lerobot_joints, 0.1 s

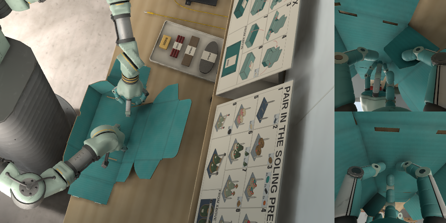R joints 80 18 -99 83 -110 73 67, 522 7 21, -2 29 -96, -91 38 14, 23, tips 0 -19 146, 17 10 146, -16 10 147. L joints 100 34 -124 96 -86 50 84, 531 128 71, 7 -34 -94, 70 68 -19, 49, tips 0 33 133, 28 -16 133, -28 -16 133. Torso joints 339. Base. Camera 804 -391 1593, -8 34 -94, 94 33 4
{"right_j1.pos": 79.6, "right_j2.pos": 17.7, "right_j3.pos": -98.7, "right_j4.pos": 82.8, "right_j5.pos": -110.2, "right_j6.pos": 73.1, "right_j7.pos": 67.3, "right_grip.pos": 16, "right_thumb_x.pos": 0.0, "right_thumb_y.pos": -19.4, "right_thumb_z.pos": 146.1, "right_index_x.pos": 16.8, "right_index_y.pos": 10.1, "right_index_z.pos": 146.4, "right_middle_x.pos": -16.5, "right_middle_y.pos": 9.8, "right_middle_z.pos": 146.8, "left_j1.pos": 100.5, "left_j2.pos": 33.8, "left_j3.pos": -123.8, "left_j4.pos": 95.9, "left_j5.pos": -86.5, "left_j6.pos": 50.2, "left_j7.pos": 84.2, "left_grip.pos": 34, "left_thumb_x.pos": 0.0, "left_thumb_y.pos": 32.8, "left_thumb_z.pos": 133.1, "left_index_x.pos": 28.1, "left_index_y.pos": -15.9, "left_index_z.pos": 133.1, "left_middle_x.pos": -28.0, "left_middle_y.pos": -16.3, "left_middle_z.pos": 133.2, "t1.pos": 339.0, "forward.pos": 0.0, "left.pos": 0.0, "turn_left.pos": 0.0}

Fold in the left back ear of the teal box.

{"right_j1.pos": 78.5, "right_j2.pos": 17.6, "right_j3.pos": -98.9, "right_j4.pos": 82.4, "right_j5.pos": -110.3, "right_j6.pos": 72.5, "right_j7.pos": 67.0, "right_grip.pos": 28, "right_thumb_x.pos": 0.0, "right_thumb_y.pos": -25.2, "right_thumb_z.pos": 148.8, "right_index_x.pos": 33.8, "right_index_y.pos": 17.9, "right_index_z.pos": 151.5, "right_middle_x.pos": -16.7, "right_middle_y.pos": 10.0, "right_middle_z.pos": 147.0, "left_j1.pos": 98.5, "left_j2.pos": 30.0, "left_j3.pos": -122.9, "left_j4.pos": 92.4, "left_j5.pos": -86.4, "left_j6.pos": 49.5, "left_j7.pos": 88.6, "left_grip.pos": 34, "left_thumb_x.pos": 0.0, "left_thumb_y.pos": 32.1, "left_thumb_z.pos": 132.9, "left_index_x.pos": 27.9, "left_index_y.pos": -15.8, "left_index_z.pos": 132.8, "left_middle_x.pos": -27.9, "left_middle_y.pos": -15.6, "left_middle_z.pos": 133.5, "t1.pos": 338.6, "forward.pos": 0.0, "left.pos": 0.1, "turn_left.pos": 0.0}
